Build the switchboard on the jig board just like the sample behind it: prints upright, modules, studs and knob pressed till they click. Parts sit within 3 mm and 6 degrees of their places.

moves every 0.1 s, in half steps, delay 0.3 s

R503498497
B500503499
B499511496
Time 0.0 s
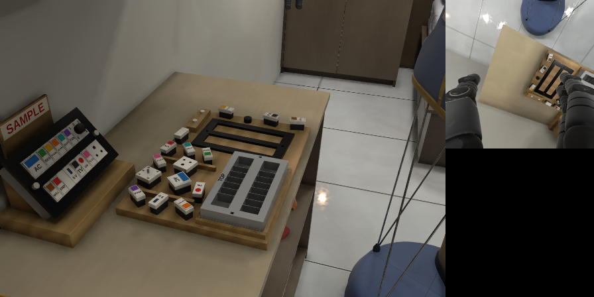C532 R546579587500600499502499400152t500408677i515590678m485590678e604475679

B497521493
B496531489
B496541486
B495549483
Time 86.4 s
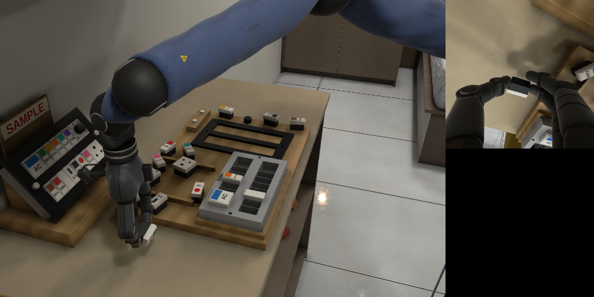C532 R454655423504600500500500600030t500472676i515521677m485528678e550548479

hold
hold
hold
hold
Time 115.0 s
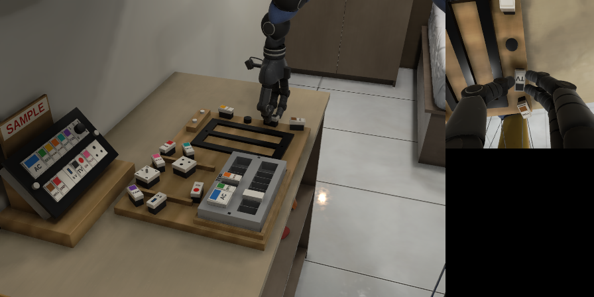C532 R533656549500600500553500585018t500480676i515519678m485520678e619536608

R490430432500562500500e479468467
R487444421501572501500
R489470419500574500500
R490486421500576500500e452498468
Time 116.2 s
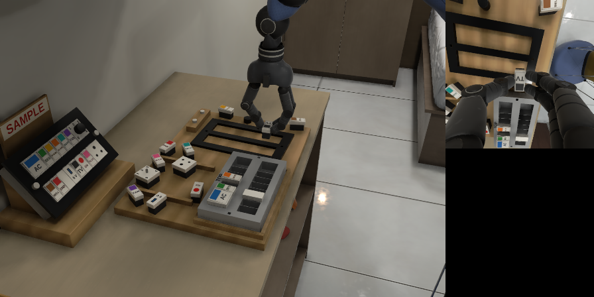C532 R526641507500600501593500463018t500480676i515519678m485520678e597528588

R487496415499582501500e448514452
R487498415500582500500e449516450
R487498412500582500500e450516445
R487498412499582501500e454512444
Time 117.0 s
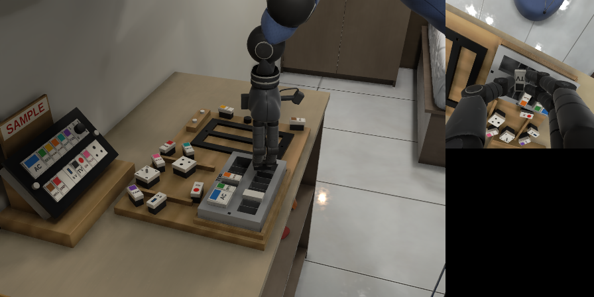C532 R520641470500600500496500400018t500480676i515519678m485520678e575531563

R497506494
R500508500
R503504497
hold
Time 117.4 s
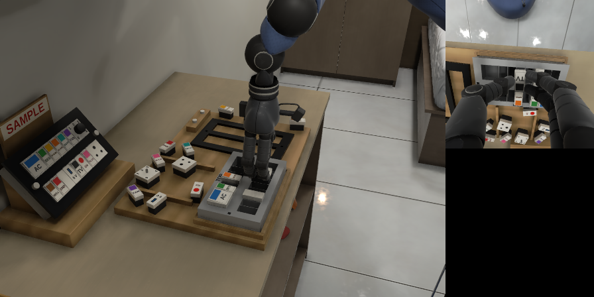C532 R519642461500600500466500406018t500480676i515519678m485520678e573525552

hold
hold
hold
hold
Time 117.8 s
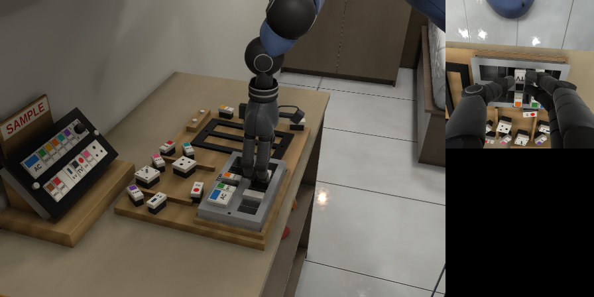C532 R519643461500600500467500406018t500480676i515519678m485520678e572526552

hold
R500498497499502501500t500510497i500491497m500492498
R499500499499504501500t500512496i500489496m500490497
R499508499497504500500
R499514499497504500500t500512495i500489496m500490497
R499516499499502501500
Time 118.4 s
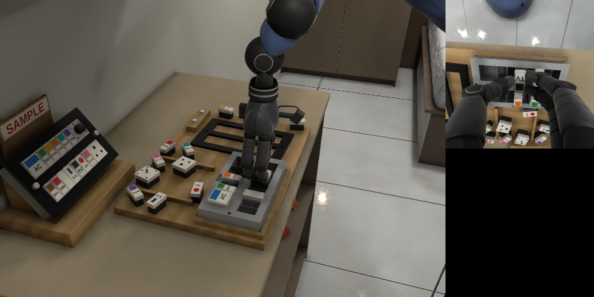C532 R518643461500600499465499406017t500480676i515519678m485520678e572526553

R501516499
R503514497
R501512499
R501510499
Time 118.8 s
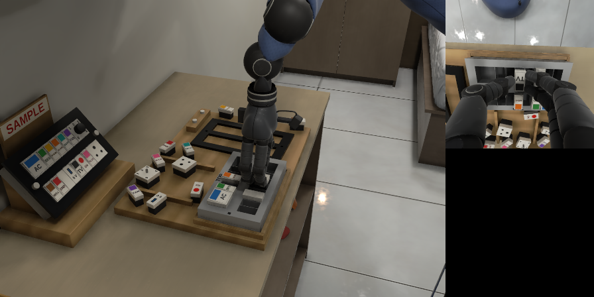C532 R518647461499600497464497407017t500480676i515519678m485520678e571529554

R501508499
hold
hold
hold
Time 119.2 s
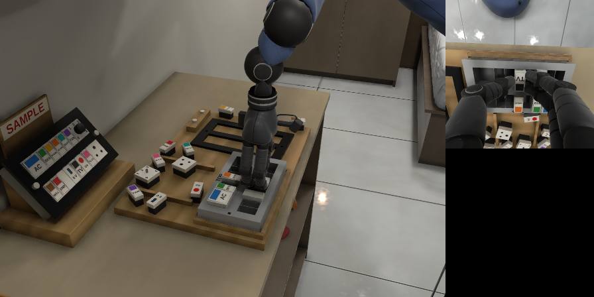C532 R518649461499600497464497407016t500480676i515519678m485520678e570531554

R501498499t500506498i500494498m500495498
R501496499t500501500i500499500m500499500
R501488499t500499500i500501500m500501500
R500478497t500498500i500502500m500502500e507488499
R500472494499500501500e510486502
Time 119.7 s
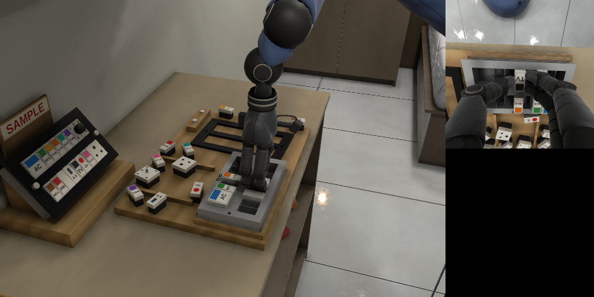C532 R518649461499600497464497407017t500480676i515519678m485520678e570531554

R502472490496500501500i500502500
R500480480491500503500t500498500m500501500
R496488473489500505500m500501500
R498494474489500505500i500501500
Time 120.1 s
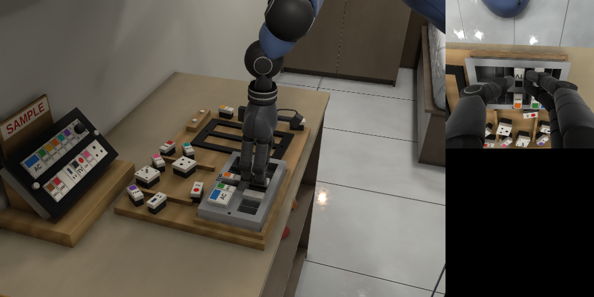C532 R518645460499600496464496407021t500478676i515521678m485522678e572528554

R500498480490500504500
R500502489
R501506496
R503514497
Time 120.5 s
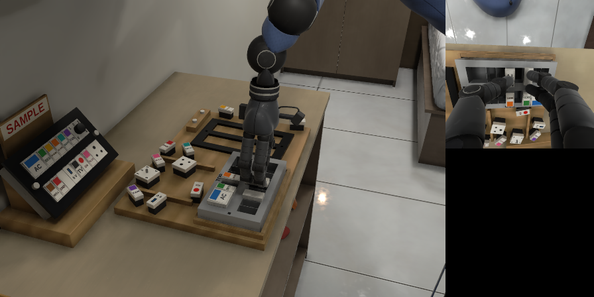C532 R517643455496599489464488407024t500476676i515523678m485523678e572530558

R501520499
R503524500t500498501e494514506
R503534500t500496502e491520508
R501536499t500494504e490524510
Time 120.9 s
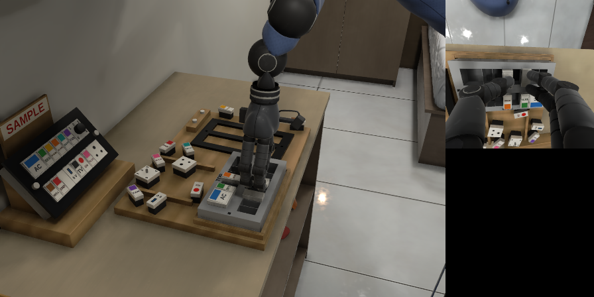C532 R517645455495599487464487408022t500479675i515523678m485523678e571532559

R500536497t500491506
R500534494t500488507
R499530493t500486508
R499520493t500484508
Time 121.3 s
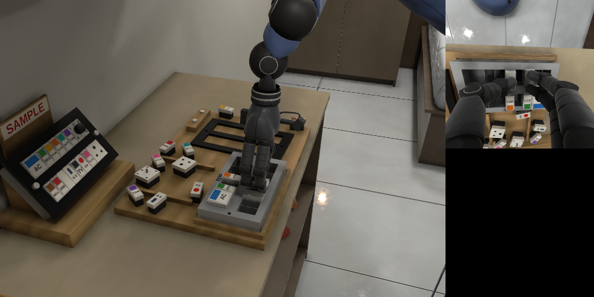C532 R517646456495599489464488408017t500484672i515523678m485523678e571532558

R500508492t500483508
R499506493t500483507
R501506496t500484506
hold
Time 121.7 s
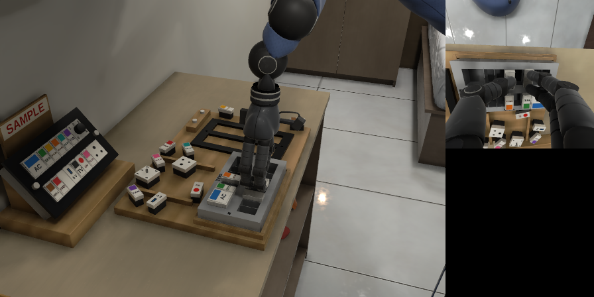C532 R517645455495599489464488407021t500479675i515523678m485523678e571532558

hold
hold
R503510500497500500500t500488503
hold
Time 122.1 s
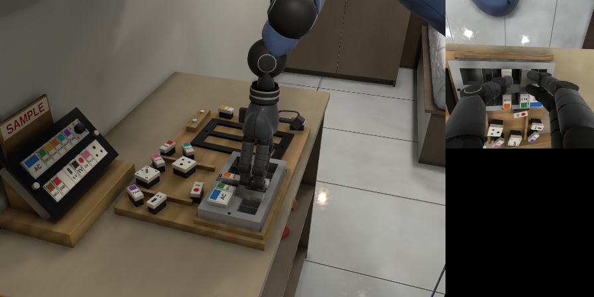C532 R517644454495599488464487407025t500475678i515523678m485523678e571532558

Rt500489502
R503508500
R503502500t500490502
R504498501t500490502
R504502501t500493501
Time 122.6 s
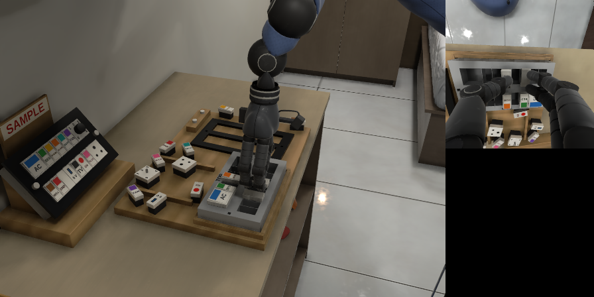C532 R517644454495599488464487408026t500474678i515523678m485523678e571532558

R503510500t500496500
R503522500t500498500
R503534500t500499500e490518507
R503540500t500499501
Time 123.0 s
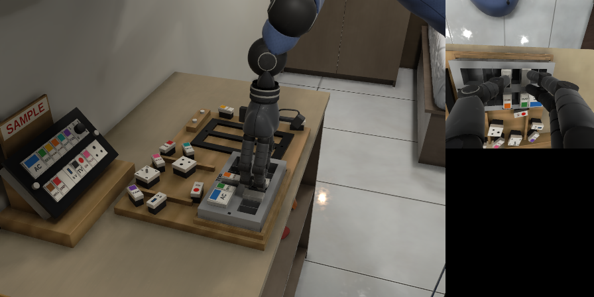C532 R517644455495599487464486408031t500469679i515523678m485523678e572532559

R501544499t500498502
hold
Rt500496504
R497524494
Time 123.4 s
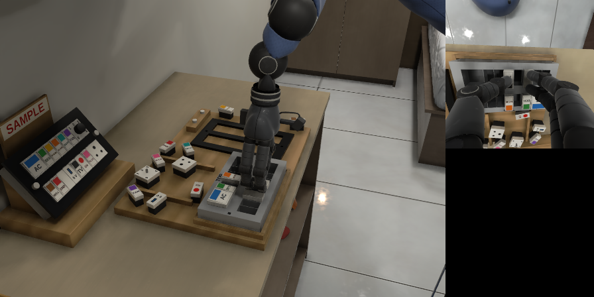C532 R517646456495599489464488407025t500475675i515523678m485523678e571532558

R499514493
R499504493t500495504
R499500493
R499500496t500498502
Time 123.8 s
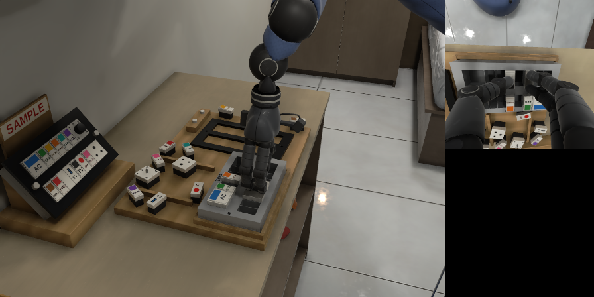C532 R517646456495599490464489407024t500476675i515523678m485523678e571532557

R500500497t500500501
Rt500501501
Rt500502500
hold
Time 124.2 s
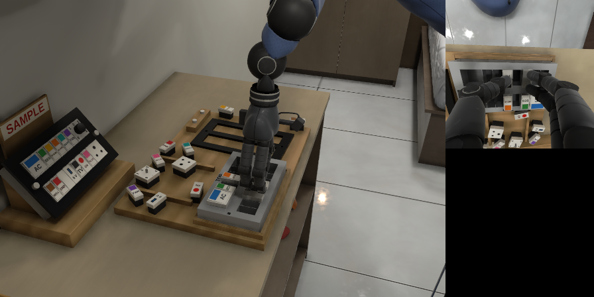C532 R517645455496599488464488408028t500472678i515523678m485523678e571532558

Rt500502499
R499498499499498501500t500497499i500505500m500505500
R494488500499494501500t500487498i500514500m500514500
R480480505499486501500e507490499
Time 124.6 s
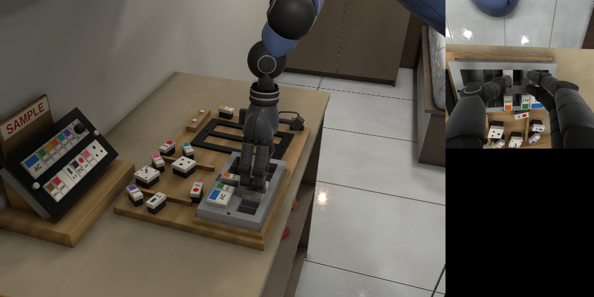C532 R517645455495599488464487408027t500473679i515523678m485523678e571532559

R453484515501472501500t500491499
R427492523504458504500t500498500
R410500528504448504500e486494466
R403500532504442504500e484490454
